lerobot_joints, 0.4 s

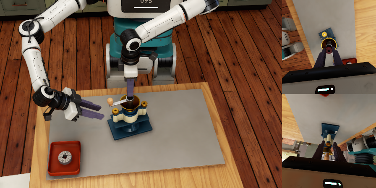R joints 73 49 -84 68 -49 81 -97, 484 -199 165, -23 71 -66, -95 -30 1, 36. L joints 118 -6 -117 76 -54 72 159, 445 -70 255, 0 0 -100, 100 1 0, 26. Torso joints 386. Base. Camera 1342 -95 1254, -66 5 -75, 4 100 3
{"right_j1.pos": 72.7, "right_j2.pos": 48.9, "right_j3.pos": -84.3, "right_j4.pos": 68.1, "right_j5.pos": -48.6, "right_j6.pos": 81.4, "right_j7.pos": -96.8, "right_grip.pos": 28, "left_j1.pos": 117.7, "left_j2.pos": -5.6, "left_j3.pos": -116.5, "left_j4.pos": 75.6, "left_j5.pos": -54.1, "left_j6.pos": 72.2, "left_j7.pos": 159.4, "left_grip.pos": 21, "t1.pos": 385.7, "forward.pos": 0.0, "left.pos": 0.0, "turn_left.pos": 0.0}

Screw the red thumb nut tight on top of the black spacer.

{"right_j1.pos": 72.7, "right_j2.pos": 48.9, "right_j3.pos": -84.3, "right_j4.pos": 68.1, "right_j5.pos": -48.6, "right_j6.pos": 81.5, "right_j7.pos": -96.8, "right_grip.pos": 28, "left_j1.pos": 117.1, "left_j2.pos": -6.1, "left_j3.pos": -118.0, "left_j4.pos": 75.9, "left_j5.pos": -54.1, "left_j6.pos": 70.4, "left_j7.pos": 164.4, "left_grip.pos": 0, "t1.pos": 385.8, "forward.pos": 0.0, "left.pos": 0.0, "turn_left.pos": 0.0}
